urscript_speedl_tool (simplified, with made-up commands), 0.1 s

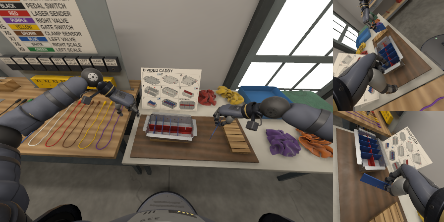R 260 449 328, -4 100 5, -70 -6 71, 0, tips 15 39 124, 24 51 126, 7 53 124, -10 43 56, -22 42 51. L -187 427 366, -1 100 0, -100 -1 7, 47, tips 15 -4 124, 15 -89 125, 7 -44 75, -10 -40 66, -21 -39 60. Base. Camera 1393, 0 74 68, 100 0 0

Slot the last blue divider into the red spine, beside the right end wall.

right: speedl(in_tool([0.049, 0.152, -0.006, 0.03, 0.03, -0.70]), a=5)
right: rq_move(254)
right: set_thumb([0.000, 0.000, 0.000])
right: set_index([0.000, 0.000, 0.000])
right: set_middle([0.000, 0.000, 0.000])
right: set_ring([0.000, 0.000, 0.000])
right: set_little([0.000, 0.000, 0.000])
left: speedl(in_tool([0.000, 0.000, 0.000, 0.00, 0.00, 0.00]), a=5)
left: rq_move(129)
left: set_thumb([0.000, 0.000, 0.000])
left: set_index([0.000, 0.000, 0.000])
left: set_middle([0.000, 0.000, 0.000])
left: set_ring([0.000, 0.000, 0.000])
left: set_little([0.000, 0.000, 0.000])
set_base([0.000, 0.000, 0.00])
